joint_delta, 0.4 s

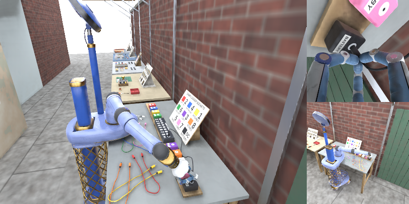R joints 86 83 55 36 -18 59 -81, 425 -614 916, 65 0 -76, 75 15 64, 2, tips 0 -7 131, 11 6 133, -6 4 134. Torso joints 577. Base. Camera 112 -1262 1618, 17 91 -38, 98 -19 -2

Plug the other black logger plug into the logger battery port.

R502493497508500499504502t500510492i481490484m521488481 B500500500
